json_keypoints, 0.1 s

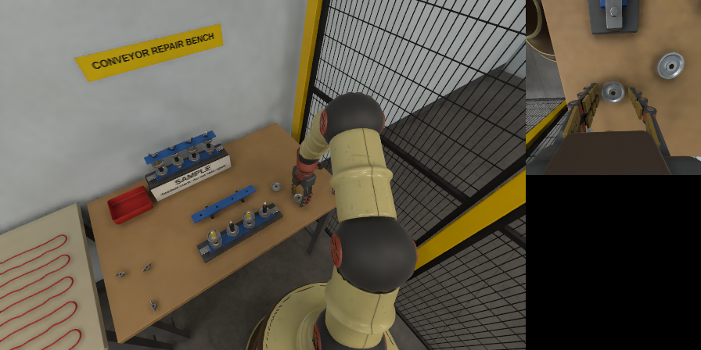R 565 -169 30, -1 1 -100, 96 27 -1, 62. Base. Camera 52 166 938, 59 -19 -79, -30 -95 0
{"arm": {"points": [566.0, -169.7, 150.0, 525.6, -179.9, 30.3, 604.8, -158.1, 29.8]}, "base": [0.0, 0.0, 0.000]}

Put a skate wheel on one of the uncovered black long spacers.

{"arm": {"points": [565.7, -169.7, 145.4, 525.8, -180.1, 25.5, 604.9, -158.3, 25.3]}, "base": [0.2, 0.0, 0.000]}
